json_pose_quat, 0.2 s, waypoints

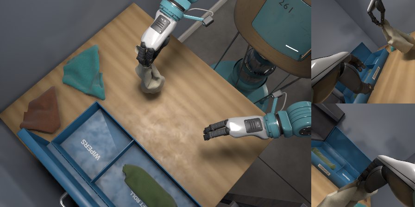R 501 -211 1120, 40 2 -92, 91 5 40, 0, tips 15 31 124, 18 45 123, 5 46 125. L 491 57 1034, 37 -28 -89, -70 55 -46, 52, tips 15 -13 124, 21 -81 126, 4 -80 125. Base. Camera 716 22 1773, -21 -20 -96, -70 72 1
{"right": {"position": [0.501, -0.211, 1.120], "rotation": [0.142, 0.672, 0.712, 0.148], "gripper": 0.000, "thumb": [0.015, 0.031, 0.124], "index": [0.018, 0.045, 0.123], "middle": [0.005, 0.046, 0.125]}, "left": {"position": [0.491, 0.057, 1.034], "rotation": [0.106, -0.426, 0.873, -0.212], "gripper": 0.052, "thumb": [0.015, -0.013, 0.124], "index": [0.021, -0.081, 0.126], "middle": [0.004, -0.080, 0.125]}, "base": [0.000, 0.000, 0.000]}

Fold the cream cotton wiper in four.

{"right": {"position": [0.508, -0.190, 1.150], "rotation": [0.160, 0.625, 0.740, 0.190], "thumb": [0.017, 0.049, 0.118], "index": [0.020, 0.035, 0.119], "middle": [0.005, 0.041, 0.122]}, "left": {"position": [0.488, 0.051, 1.030], "rotation": [0.108, -0.409, 0.875, -0.234], "gripper": 0.053, "thumb": [0.015, -0.012, 0.124], "index": [0.021, -0.080, 0.126], "middle": [0.004, -0.081, 0.125]}}
